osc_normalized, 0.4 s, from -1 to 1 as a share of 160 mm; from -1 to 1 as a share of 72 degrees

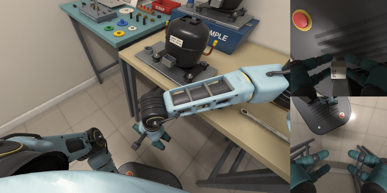R 275 29 655, 0 -1 -100, 42 91 -1, 37, tips 18 -27 111, 19 26 111, -19 27 111, -19 -26 111. L 26 61 284, 0 0 -100, -28 -96 0, 22, tips 19 19 109, 19 -19 109, -19 -22 111, -19 22 111. Base. Camera 124 17 1133, 58 13 -80, 22 -97 0

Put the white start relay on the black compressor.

[0.002, 0.001, 0.008, 0.000, 0.000, 0.000, 0.34, 0.000, 0.000, 0.000, 0.000, 0.000, 0.000, 0.000, 0.000, 0.000, 0.000, 0.000, 0.000, -0.002, -0.003, 0.013, 0.000, 0.000, 0.000, 0.61, 0.000, 0.000, 0.000, 0.000, 0.000, 0.000, 0.000, 0.015, -0.012, 0.000, -0.020, -0.020, 0.000, 0.000, 0.000]
